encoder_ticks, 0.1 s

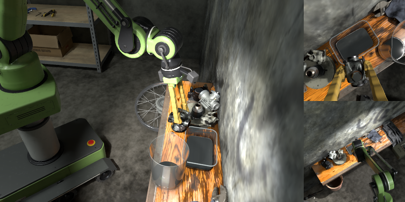R joints 59 28 134 -1 75 9, 419 -631 148, 11 -23 -97, -92 -39 -1, 42. Torso joints 70. Camera -10 -1048 691, 46 62 -63, 81 -59 0
2717,2368,3567,2038,2902,2147,42,70

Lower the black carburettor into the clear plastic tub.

2726,2402,3543,2069,2895,2032,28,70
